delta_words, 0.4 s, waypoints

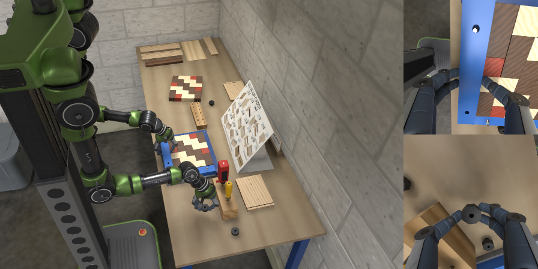R 17 1282 868, 0 100 0, -98 0 21, 26, tips 0 -21 144, 12 22 146, -12 21 146. L -180 1275 1199, 0 100 0, 97 0 22, 35, tips 0 26 145, 12 -26 146, -12 -26 146. Base. Camera 1345, 0 69 72, 100 0 0

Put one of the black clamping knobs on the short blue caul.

R left 64 up 60 away 43 ccw 20 close 16t500523490i500479492m500481493 L left 1 up 1 close 15t500486496i500512497m500512497 B500500500
